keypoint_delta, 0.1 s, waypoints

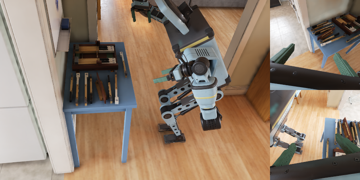R 109 738 1472, 19 67 -72, -89 -20 -42, 110. L 187 743 899, -79 57 25, 44 23 87, 110. Base. Camera 1095, 6 68 73, 100 -8 0

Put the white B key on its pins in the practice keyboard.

R500500500 L500500500 B519544526
